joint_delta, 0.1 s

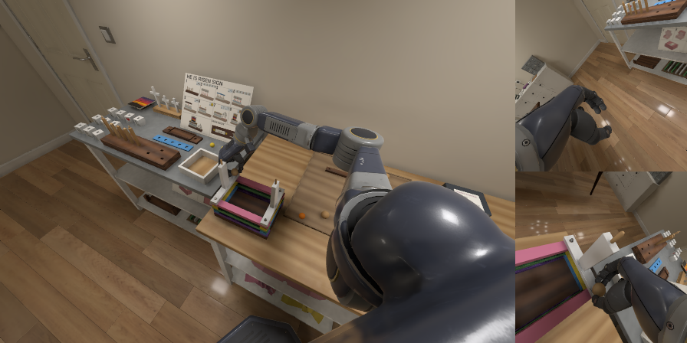R joints 49 79 -88 66 99 -67 -48, 570 -261 121, -7 -14 -99, 49 86 -16, 23, tips 15 28 125, 24 66 125, 7 67 125, -10 41 65, -21 39 58. L joints 87 56 -49 118 58 -102 12, 386 410 251, 0 0 -100, -99 -17 0, 32, tips 15 -23 124, 23 -70 125, 7 -70 125, -10 -40 66, -22 -39 59. Torso joints 609. Base. Head -34 46. Camera 100 -45 651, 57 -39 -72, -56 -83 0

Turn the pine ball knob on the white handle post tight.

R540525449609399600735485t501509498i499496499m500495498r500500497l501500497 L500501501500501499501501t500500500i500500500m500500500r500500500l501500499 B500500500
